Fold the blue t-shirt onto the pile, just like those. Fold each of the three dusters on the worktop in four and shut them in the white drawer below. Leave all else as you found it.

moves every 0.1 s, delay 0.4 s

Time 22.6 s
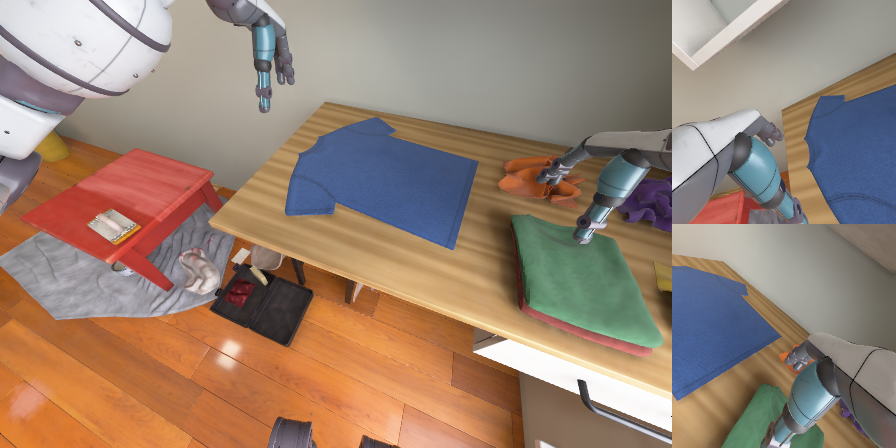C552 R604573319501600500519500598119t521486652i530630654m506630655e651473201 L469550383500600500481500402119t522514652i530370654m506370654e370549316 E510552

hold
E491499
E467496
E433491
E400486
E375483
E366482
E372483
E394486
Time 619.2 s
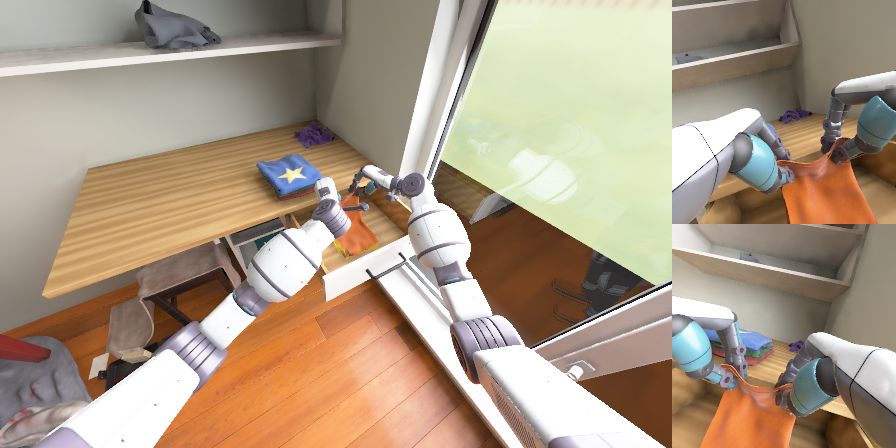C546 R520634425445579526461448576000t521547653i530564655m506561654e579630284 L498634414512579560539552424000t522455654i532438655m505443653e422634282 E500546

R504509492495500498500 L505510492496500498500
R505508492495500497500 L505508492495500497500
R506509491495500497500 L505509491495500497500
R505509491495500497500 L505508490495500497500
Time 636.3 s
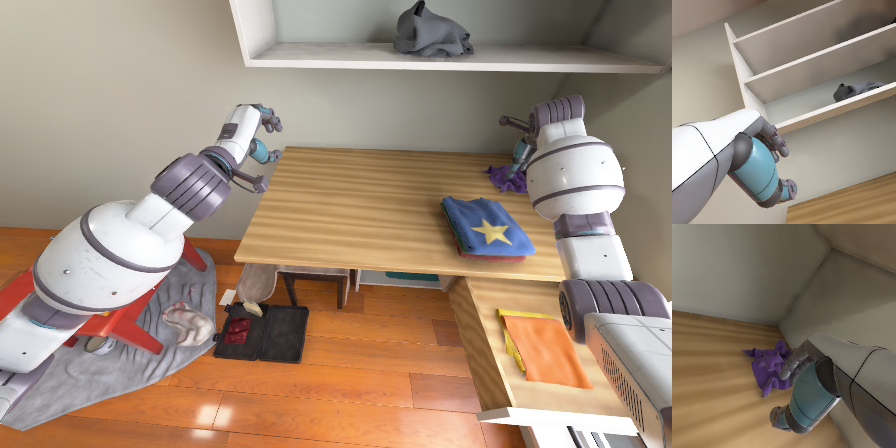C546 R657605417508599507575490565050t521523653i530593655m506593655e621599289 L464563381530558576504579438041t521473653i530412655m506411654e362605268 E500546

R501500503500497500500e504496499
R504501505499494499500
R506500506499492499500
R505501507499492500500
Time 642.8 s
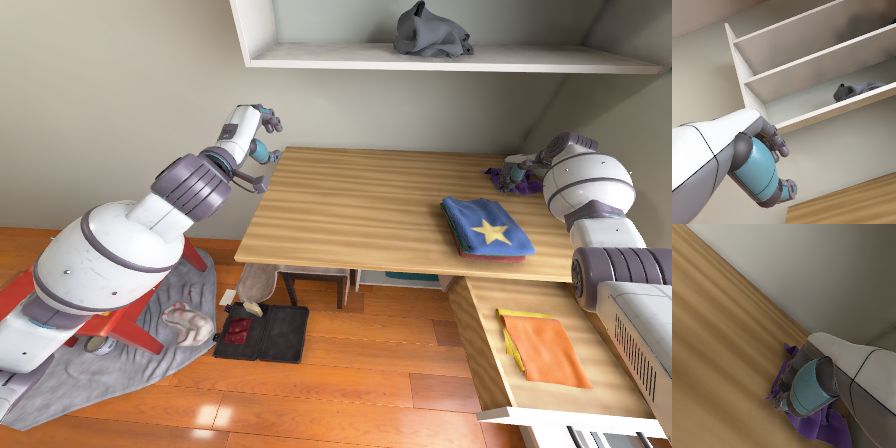C546 R669631429509599504500496600000t520544654i528562654m506563654e622586298 L464563381530558576504579438041t521473653i530412655m506411654e362605268 E500546

hold
hold
hold
hold
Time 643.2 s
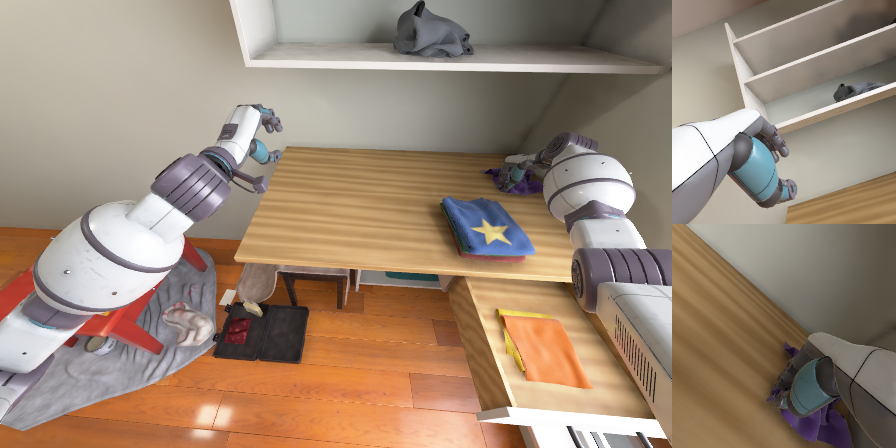C546 R669631429509599504500496600000t521546654i532562655m506562653e622586298 L464563381530558576504579438041t521473653i530412655m506411654e362605268 E500546

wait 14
R501494499
R501487497501501501500
R501481496502502501500
R501479495502502500500
R501477495502502500500
R501477495502502501500
R501478494503503501500
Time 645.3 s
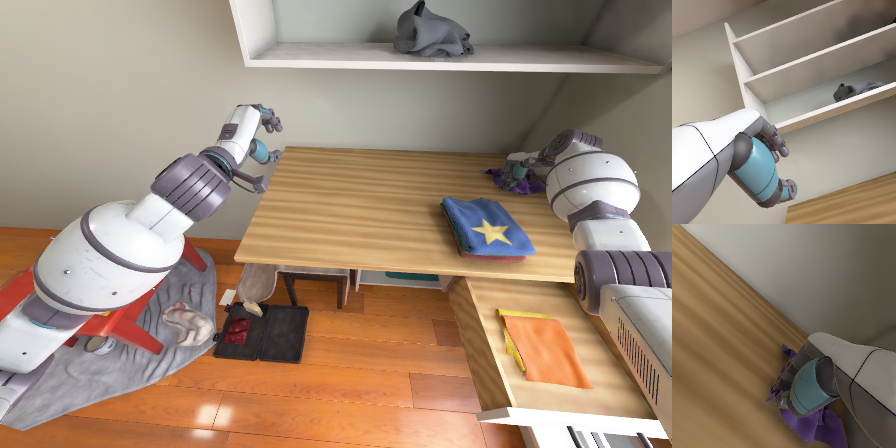C546 R669628428509599505501495600000t521546654i532562655m506562653e623586296 L464563381530558576504579438041t521473653i530412655m506411654e362605267 E500546

R502477493503503500500
R502476491503503500500
R502474490504503500500
R502475488505504500500
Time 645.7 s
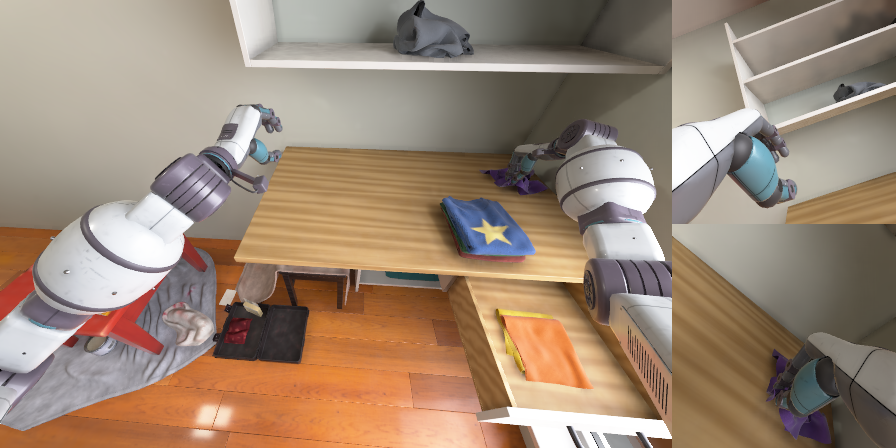C546 R669619426509599508504492600000t521546654i532562655m506562653e626588293 L464563381530558576504579438041t521473653i530412655m506411654e362605268 E500546

R503474487505504500500
R503474486505504501500
R503473486505503501500
R503473485505504500500
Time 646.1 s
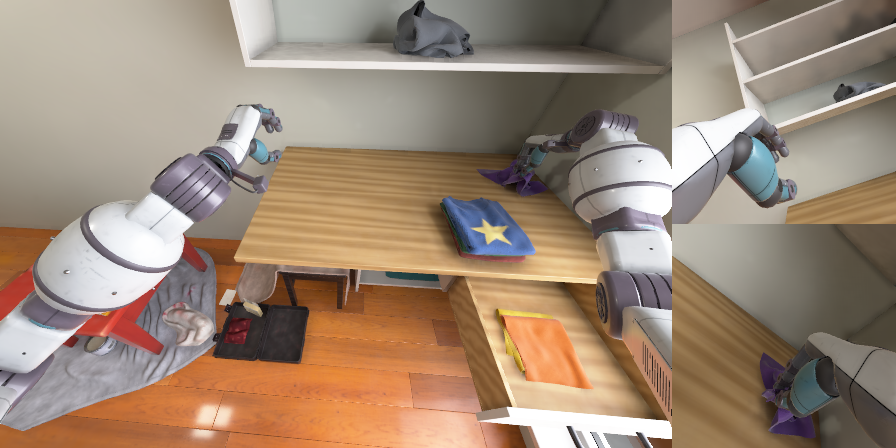C546 R670608423510599513508486599000t521546654i532562655m506562653e630590288 L464563381530558576504579438041t521473653i530412655m506411654e362605268 E500546

R503472485505504500500
R503471485505504500500
R503470485505504500500
R502470486505504500500
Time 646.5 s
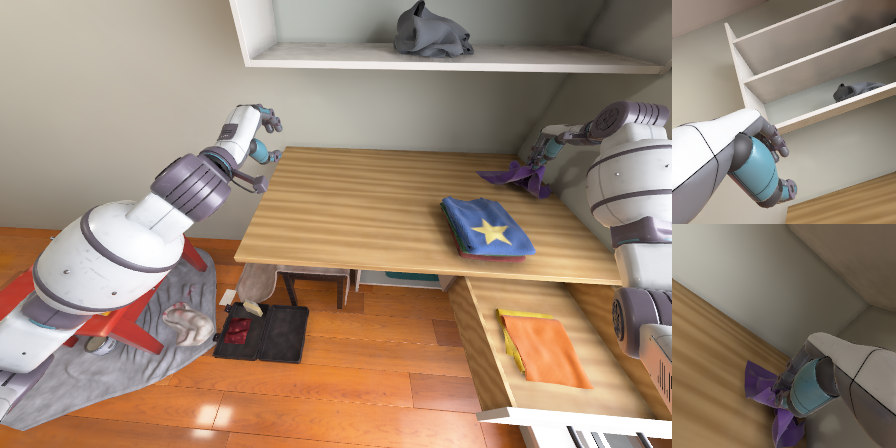C546 R671597417511597520514478597000t521546654i532562655m506562653e634593281 L464563381530558576504579438041t521473653i530412655m506411654e362605268 E500546

R501470487505504500500
R501468489505504500500
R500466491505503500500
R500464493505502500500
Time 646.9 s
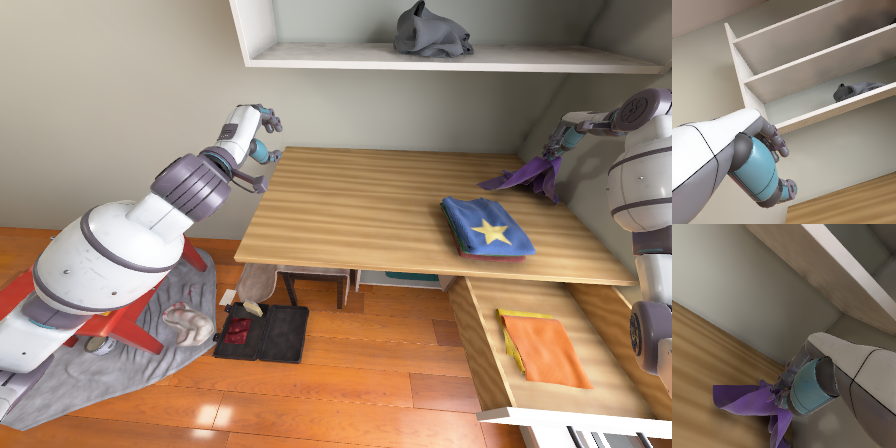C546 R672585411512595527520471594000t521546654i532562655m506562653e638595275 L464563381530558576504579438041t521473653i530412655m506411654e362605268 E500546

R499463493505501500500
R498461494504500500500
R498459494504500499500
R498458494505501499500
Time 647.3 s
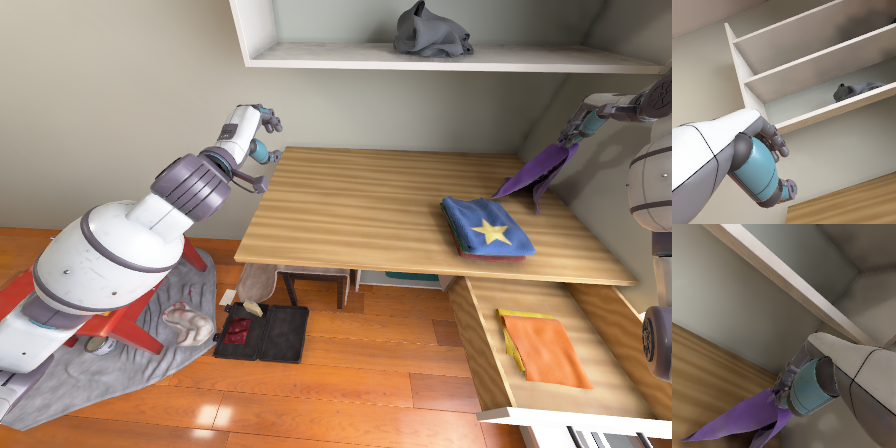C546 R672571407514593534524464590000t521546654i532562655m506562653e640594272 L464563381530558576504579438041t521473653i530412655m506411654e362605268 E500546

R498457494505501500500
R498458495505501500500
R498458495505501499500
R497460495505501499500
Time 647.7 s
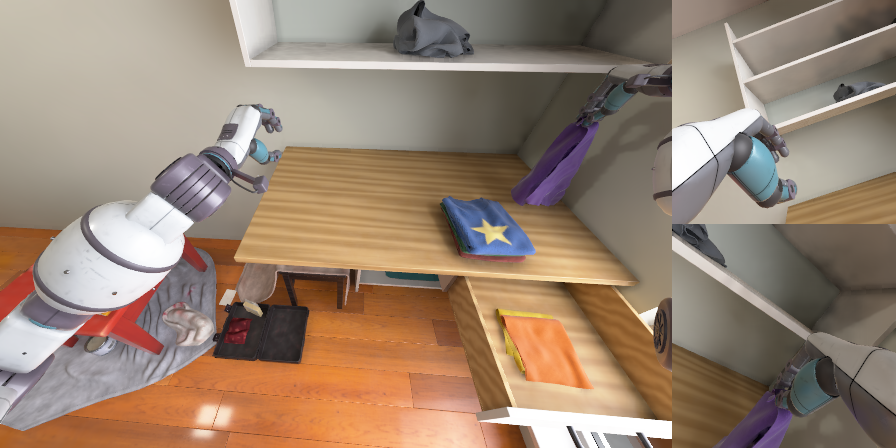C546 R671555404515591540524458587000t521546654i532562655m506562653e642590273 L464563381530558576504579438041t521473653i530412655m506411654e362605268 E500546

R496460495506501499500
R496462496506501500500
R496465495505500500500
R496468495505500499500
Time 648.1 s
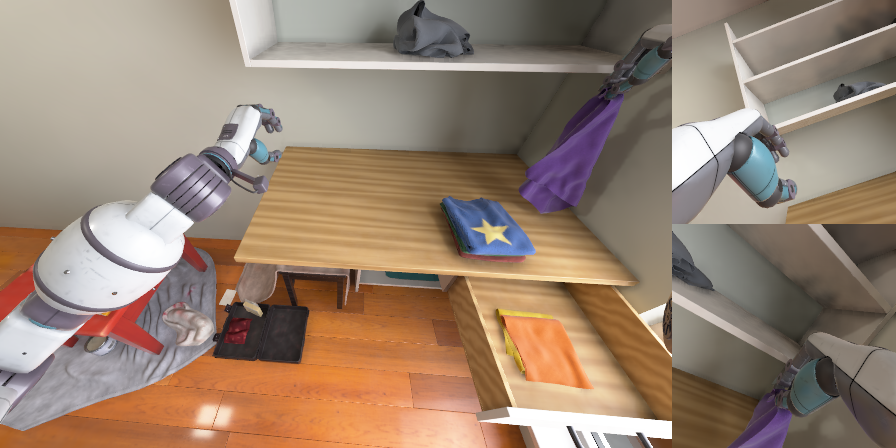C546 R670537402517587546525451584000t521546654i532562655m506562653e643584276 L464563381530558576504579438041t521473653i530412655m506411654e362605268 E500546

R495472495505501499500
R492475495504499499500
R490478496503497500500
R493486497
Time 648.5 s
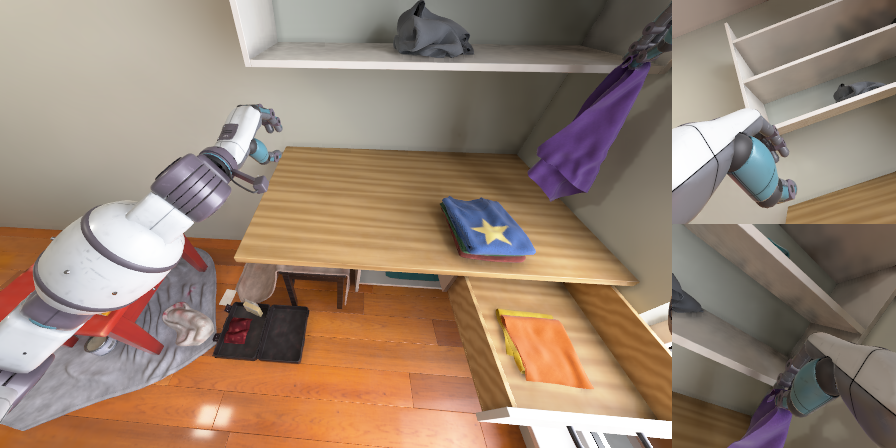C546 R669522400517584552526445579000t521546654i532562655m506562653e643579279 L464563381530558576504579438041t521473653i530412655m506411654e362605268 E500546

hold
hold
hold
hold
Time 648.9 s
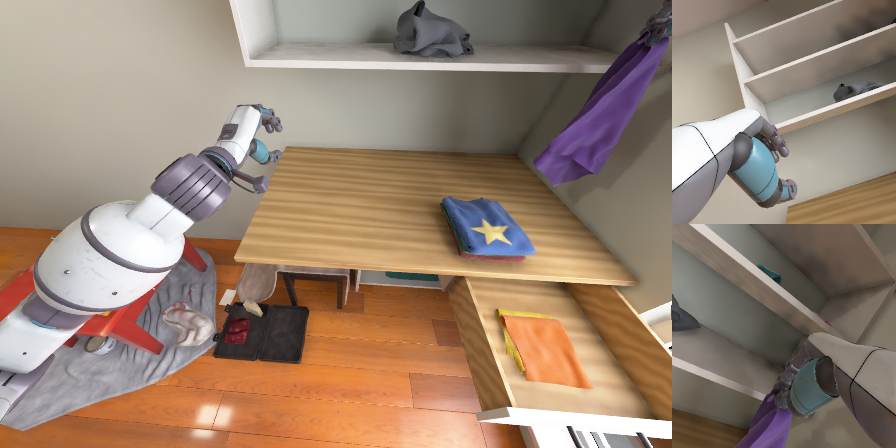C546 R666511399517580557524441577000t521546654i532562655m506562653e643576281 L464563381530558576504579438041t521473653i530412655m506411654e362605268 E500546

hold
hold
hold
hold
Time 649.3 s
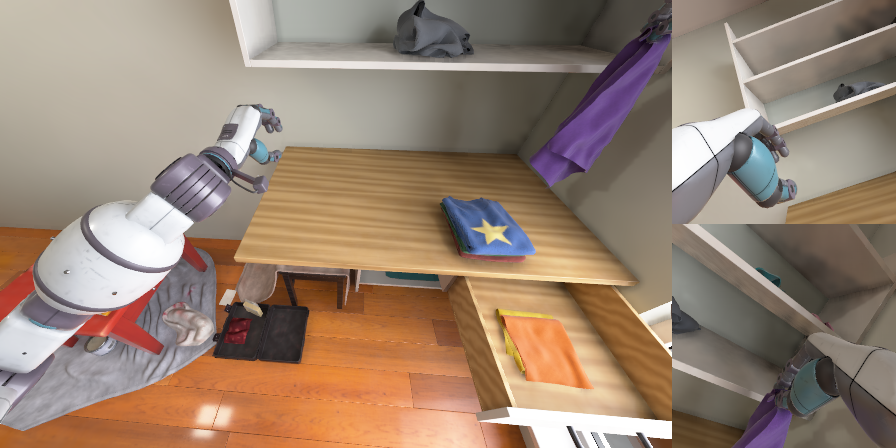C546 R665511398517580557524441577000t521546654i532562655m506562653e643575281 L464563381530558576504579438041t521473653i530412655m506411654e362605268 E500546

hold
hold
hold
hold
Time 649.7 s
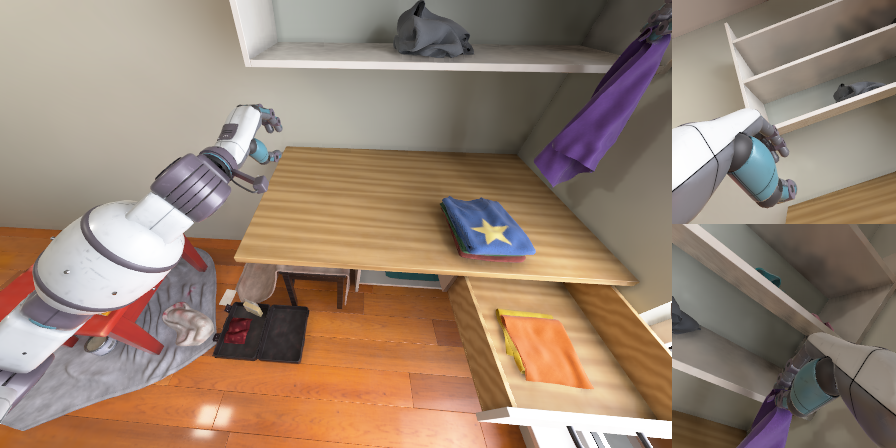C546 R665511398517580557524441577000t521546654i532562655m506562653e643576281 L464563381530558576504579438041t521473653i530412655m506411654e362605268 E500546

hold
hold
hold
hold
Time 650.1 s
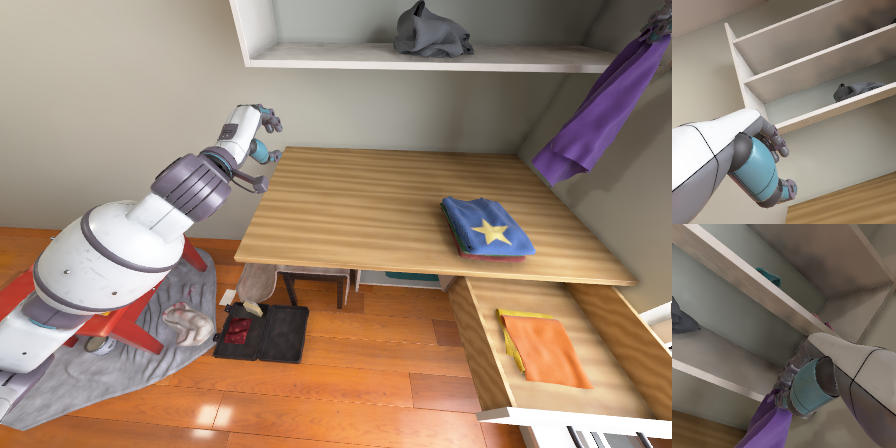C546 R665511398517580557524441577000t521546654i532562655m506562653e643576281 L464563381530558576504579438041t521473653i530412655m506411654e362605268 E500546

hold
hold
hold
hold
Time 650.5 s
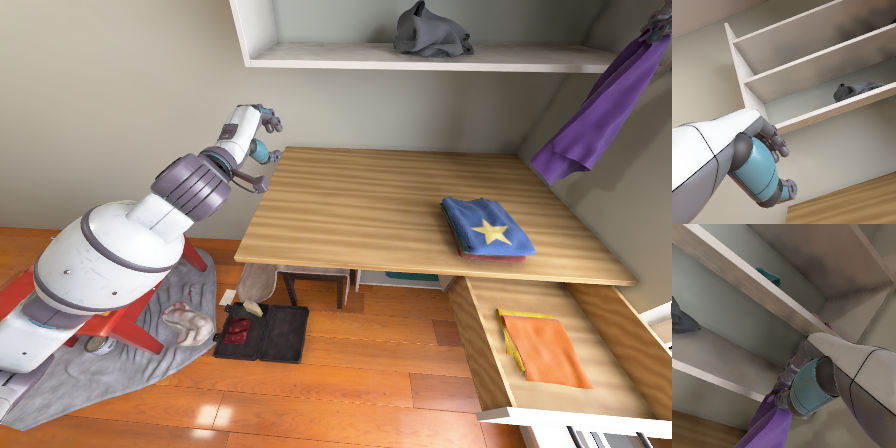C546 R665511398517580557524441577000t521546654i532562655m506562653e643576281 L464563381530558576504579438041t521473653i530412655m506411654e362605268 E500546

hold
hold
hold
hold
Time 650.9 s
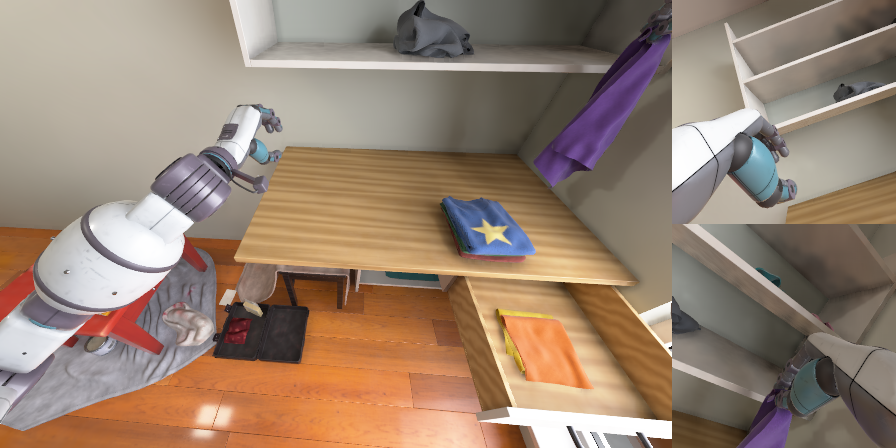C546 R665511398517580557524441577000t521546654i532562655m506562653e643576281 L464563381530558576504579438041t521473653i530412655m506411654e362605268 E500546

hold
hold
hold
hold
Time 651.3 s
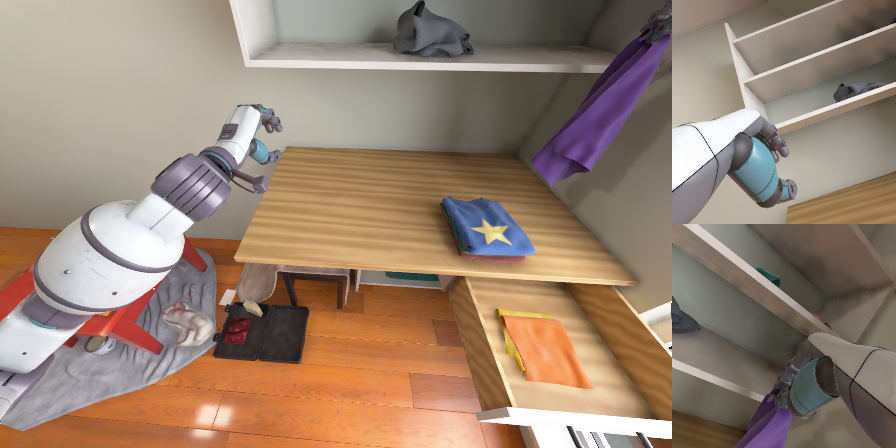C546 R665511398517580557524441577000t521546654i532562655m506562653e643576281 L464563381530558576504579438041t521473653i530412655m506411654e362605268 E500546

hold
hold
hold
R488490499500498499500
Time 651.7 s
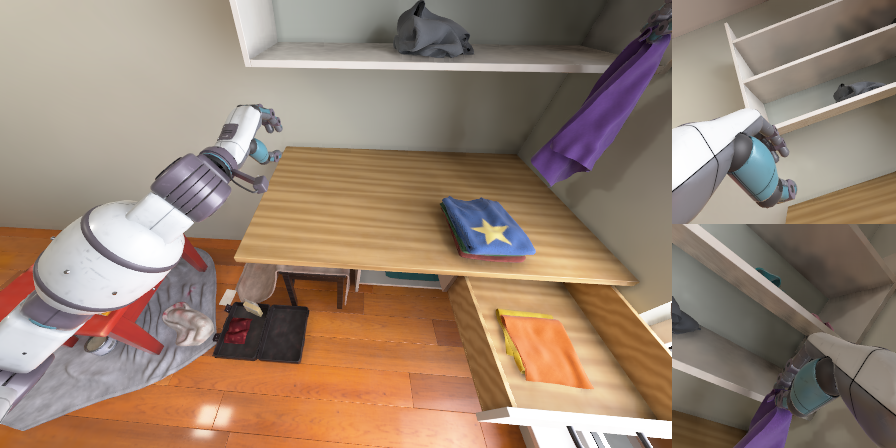C546 R665511398517580557524441577000t521546654i532562655m506562653e643576281 L464563381530558576504579438041t521473653i530412655m506411654e362605268 E500546

R476481498501496499500
R466476497501495499500
R463479497501495500500
R461480497501495500500
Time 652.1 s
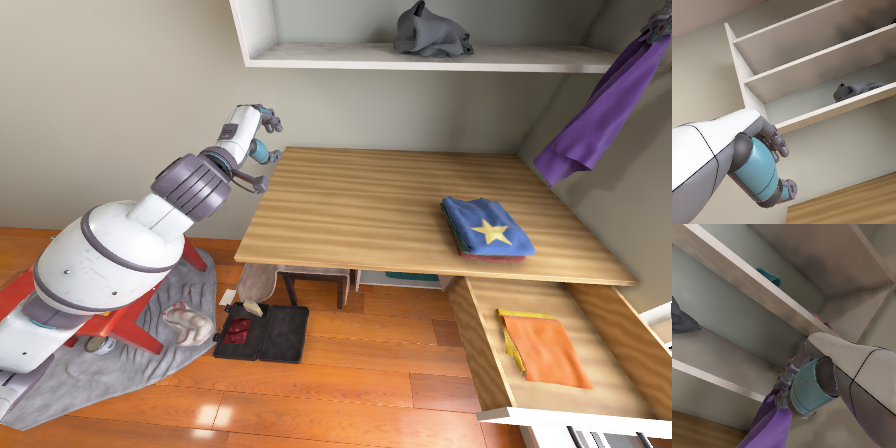C546 R665511398517580557524441577000t521546654i532562655m506562653e643576281 L464563381530558576504579438041t521473653i530412655m506411654e362605268 E500546

R459483498501495500500
R456484498502495500500
R454485498502495500500
R454486498501495500500
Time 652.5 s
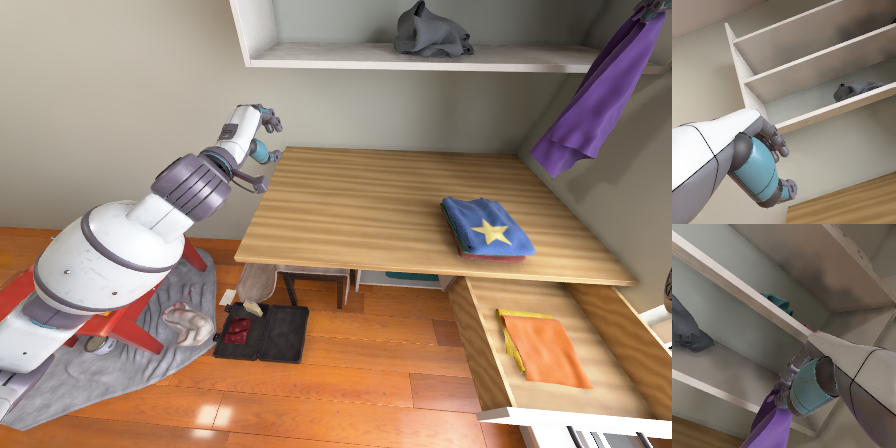C546 R651502398514579559518439577000t521546654i532562655m506562653e641572285 L464563381530558576504579438041t521473653i530412655m506411654e362605268 E500546

R454486497501495500500
R455489497501495500500
R458490497501495500500
R460491497501495500500
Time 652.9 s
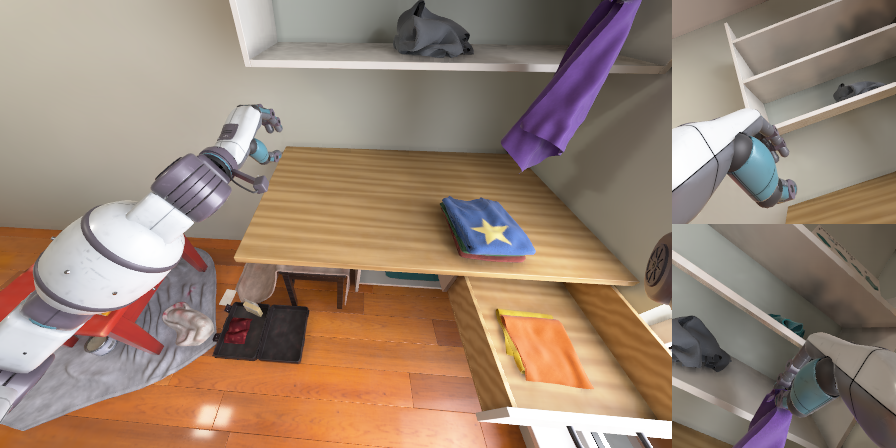C546 R633495397510578562512437577000t521546654i532562655m506562653e637571291 L464563381529558576504579438041t521473653i530412655m506411654e362605268 E500546

R462492496500495500500
R463493496500496501500
R464493496500496501500
R464494496500495500500
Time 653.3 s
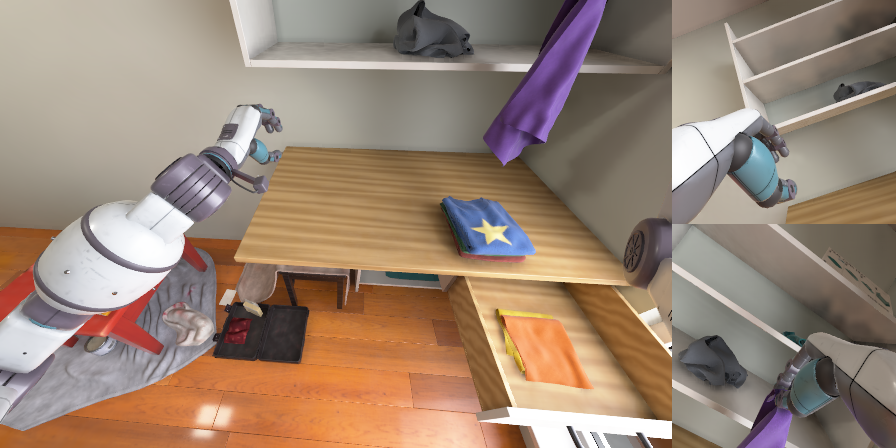C546 R614491396507577564507436577000t521546654i532562655m506562653e632569297 L464563381529558576504579438041t521473653i530412655m506411654e362605268 E500546

R465494495500495500500
R465494495500495500500
R466494495500496500500
R466494495500496500500
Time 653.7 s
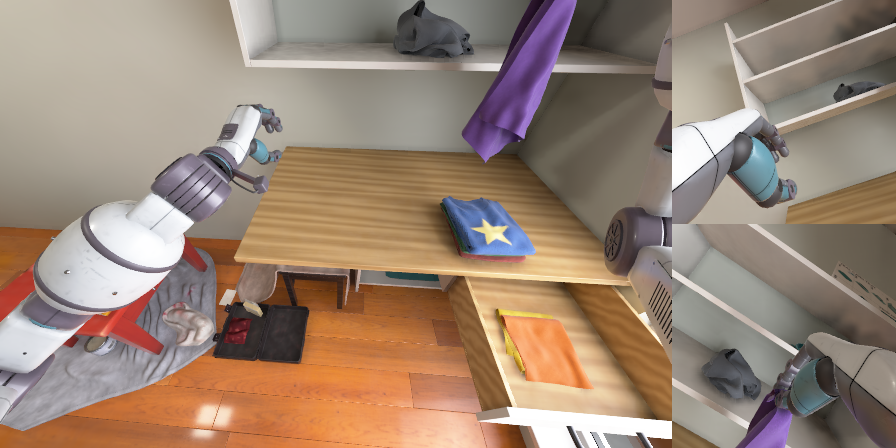C546 R599488395502577564503436577000t521546654i532562655m507562653e627567302 L464563381529558576504579438041t521473653i530412655m506411654e362605268 E500546

R466495495500495501500
R467495495500495501500
R467495495500496500500i496479491
R467495495500496500500
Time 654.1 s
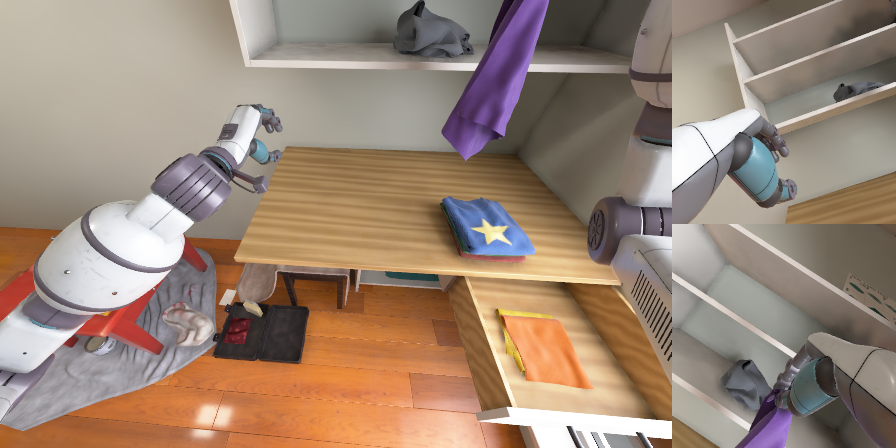C546 R584486393499577564498436577000t521546654i532562655m507562653e621565307 L464563381529558576504579438041t521473653i530412655m506411654e362605268 E500546

R467496495500496500500
R468497495500496500500
R469496494500496500500
R470496494500496500500
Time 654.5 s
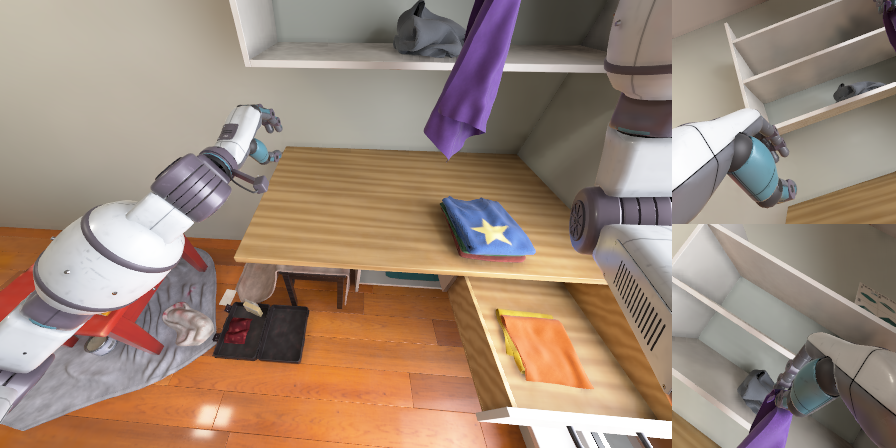C546 R570484391495577564493436576000t520546654i532561654m507561653e615564311 L464563381529558576504579438041t521473653i530412655m506411654e362605268 E500546

R471497494500496500500
R471498495499496500500
R472498495500497501500
R472498495500497501500
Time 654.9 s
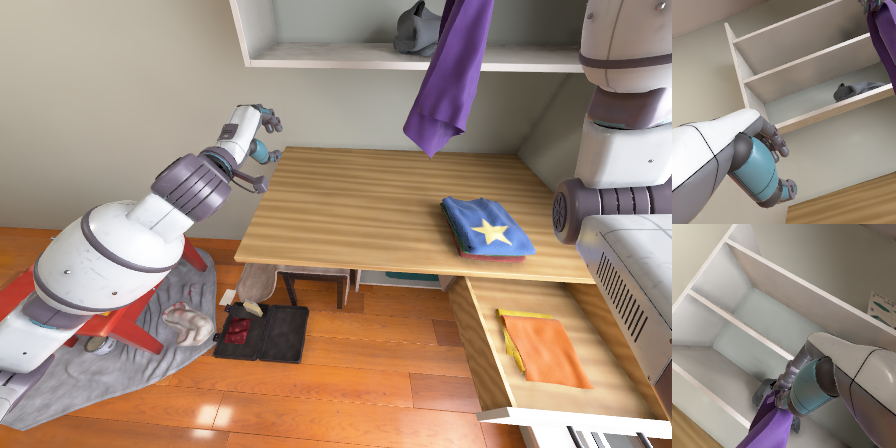C546 R557482389491577564489436576000t520546654i531561655m507561653e609562315 L464563381530558576504579438041t521473653i530412655m506411654e362605268 E500546

R473498495500497500500
R473497494500497500500
R474498494500497500500
R475499495500497500500
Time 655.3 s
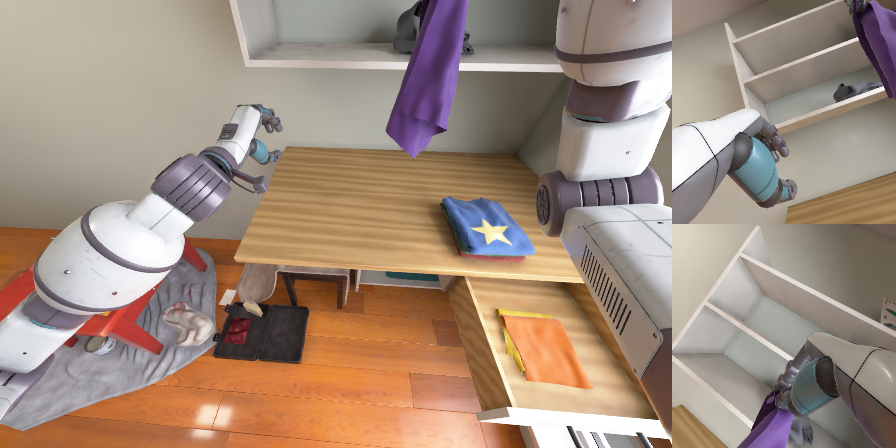C546 R544481387488577563486436575000t520546654i531561655m507561653e603560319 L464563381530558576504579438041t521473653i530412655m506411654e362605268 E500546

R477500496500497500500
R478500496500497500500
R479499495500497500500
R479499495500497500500
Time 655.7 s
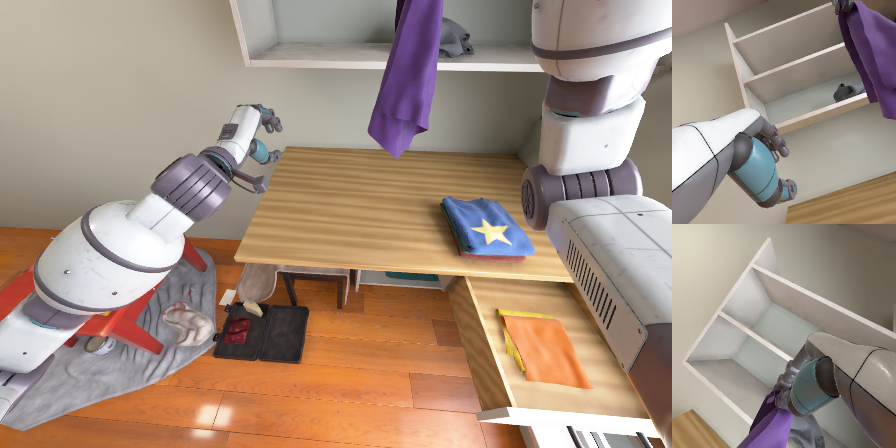C546 R533480385485577562482436575000t520546654i531561655m507561653e597558322 L464563381530558576504579438041t521473653i530412655m506411654e362605268 E500546

R481500496
R488500498
hold
R501500500
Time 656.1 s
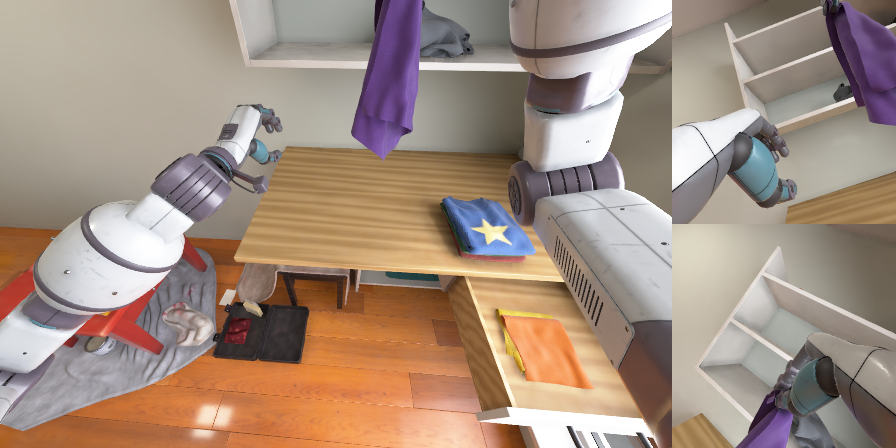C546 R524480383483577562479436574000t520546654i531561654m507561653e592557324 L464563381530558576504579438041t521473653i530412655m506411654e362605268 E500546

R501500500500499500500
hold
R500500500
hold
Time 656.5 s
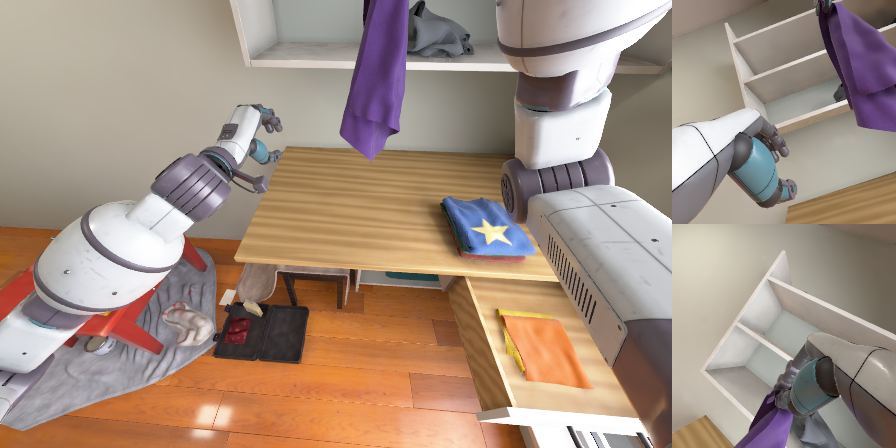C546 R520480382482577562478436574000t520546654i531561654m507561653e589557325 L464563381530558576504579438041t521473653i530412655m506411654e362605268 E500546

B498503503
B494509509
B488517517
B483524524
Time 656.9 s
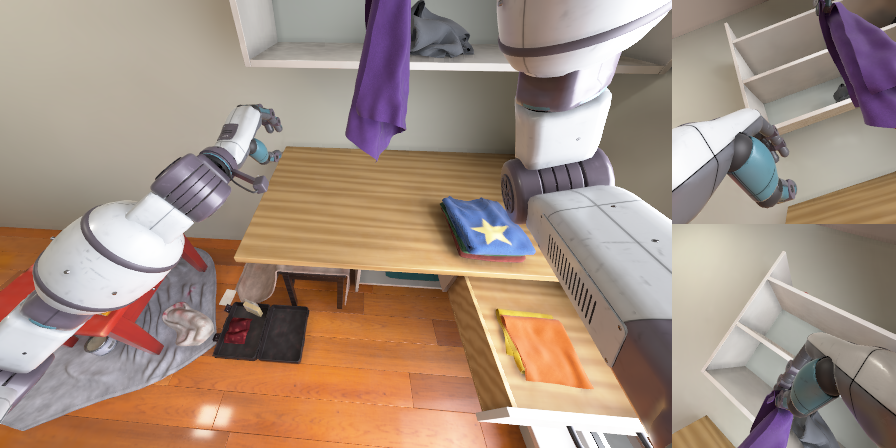C546 R520480382482577561478436574000t520546654i531561654m507561653e589557325 L464563381530558576504579438041t521473653i530412655m506411654e362605268 E500546

B480530529
B478533532
B477533533
B478532532
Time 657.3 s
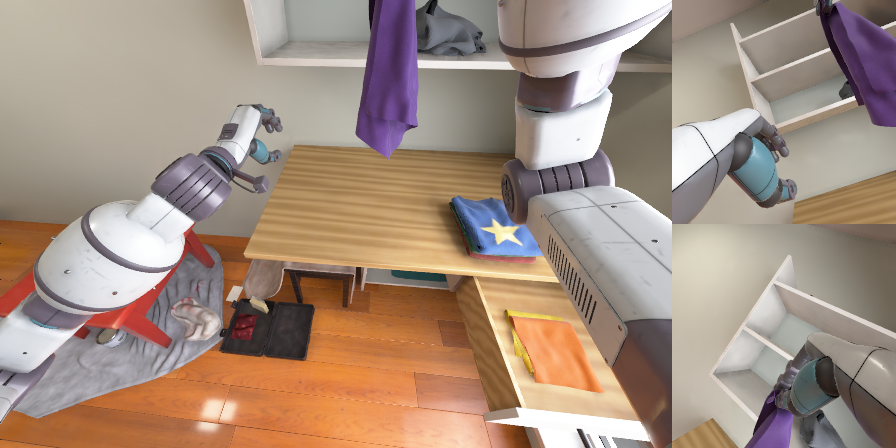C546 R520481382481577561478436574000t520546654i531561654m507561653e590557325 L464563381529558576503578438041t521473653i530412655m506411654e363605269 E500546

B480528528
B484523523
B489516517
B494509509
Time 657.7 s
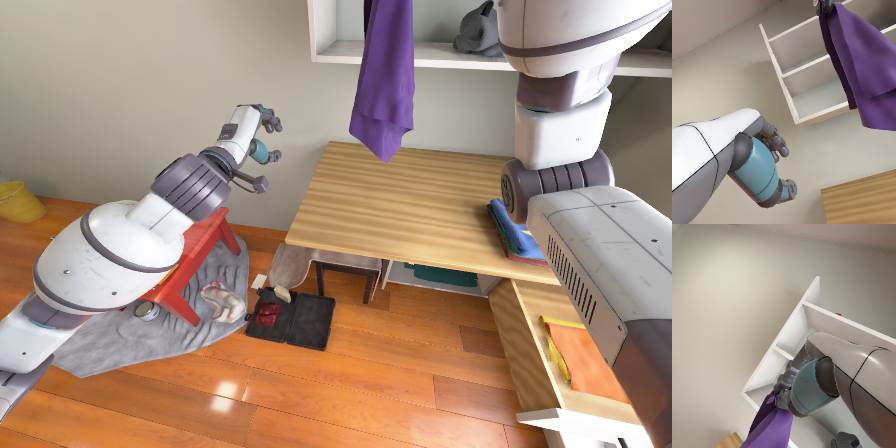C546 R520480382482577561478436574000t520546654i531561654m507561653e592557325 L464563381530558576504579438041t521473653i530412655m506411654e365605270 E500546

hold
hold
hold
hold
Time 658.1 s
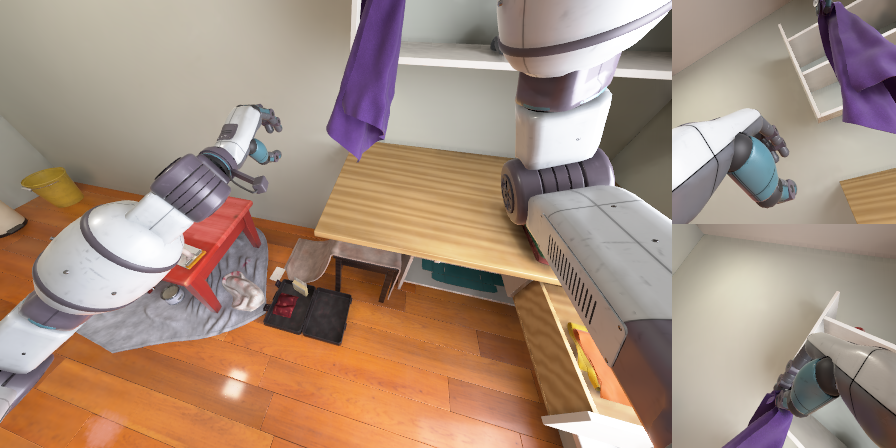C546 R520480382482577562478436573000t520546654i531561654m507561653e591557326 L464563381530558576504579438041t521473653i530412655m506411654e364605269 E500546

hold
hold
hold
hold
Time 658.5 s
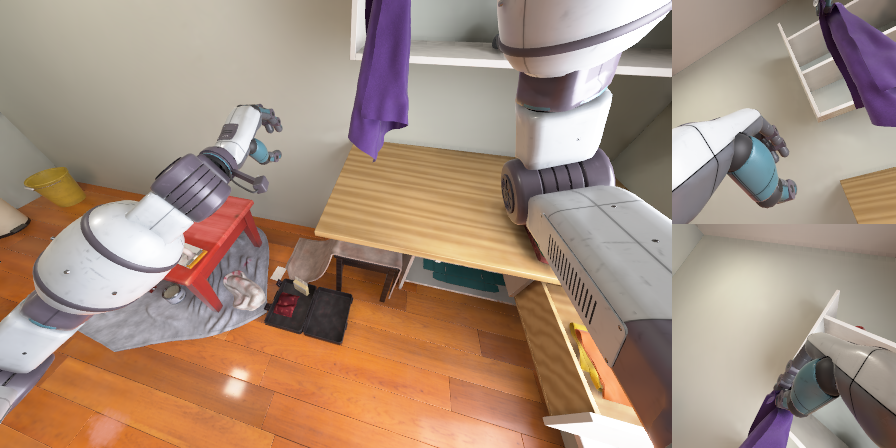C546 R520480382482577561478436574000t520546654i531561654m507561653e588557325 L464563381530558576504579438041t521473653i530412655m506411654e362605267 E500546

hold
hold
hold
hold
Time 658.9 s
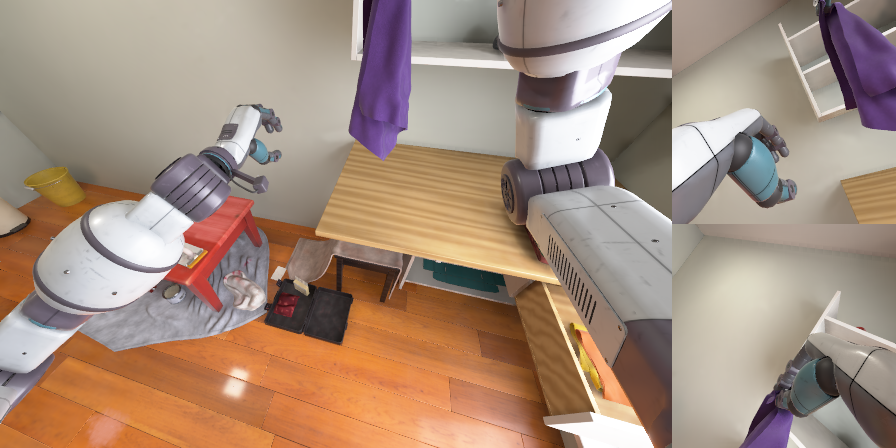C546 R520480382482577561478436574000t520546654i531561654m507561653e589557325 L464563381530558576504579438041t521473653i530412655m506411654e362605268 E500546

hold
hold
hold
hold
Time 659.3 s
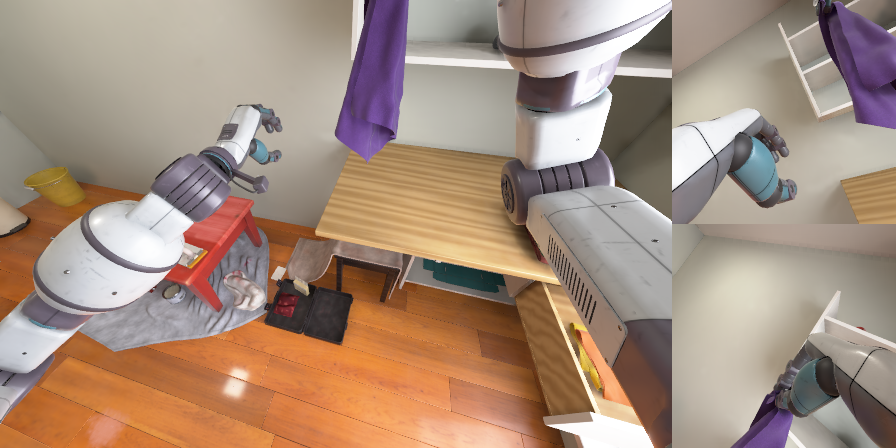C546 R520480382482577561478436574000t520546654i531561654m507561653e589557325 L464563381530558576504579438041t521473653i530412655m506411654e362605268 E500546

hold
hold
hold
hold
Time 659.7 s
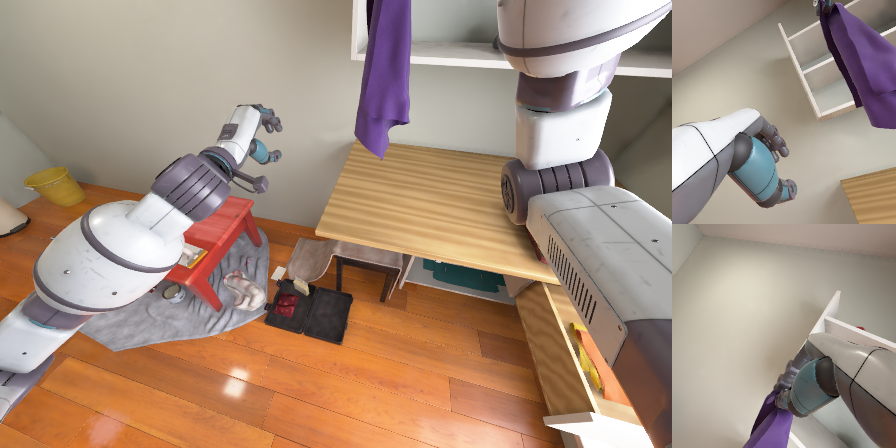C546 R520480382482577561478436574000t520546654i531561654m507561653e589557325 L464563381530558576504579438041t521473653i530412655m506411654e362605268 E500546

hold
hold
hold
hold
